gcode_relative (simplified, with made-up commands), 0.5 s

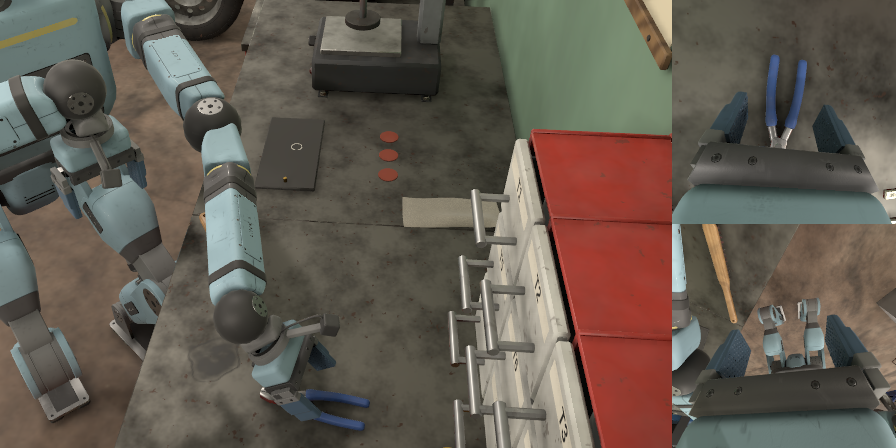R 556 -32 291, 0 0 -100, 0 -100 0, 94. L 896 85 54, 50 36 -79, 58 -81 0, 82. Camera 1359 -278 951, -55 48 -69, 65 76 1

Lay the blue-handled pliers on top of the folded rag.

T1 G91 G1 X0.0 Y0.2 Z0.0
T2 G91 G1 X1.3 Y-1.7 Z-26.9 A0.9 B-1.5 C0.6 S81.5
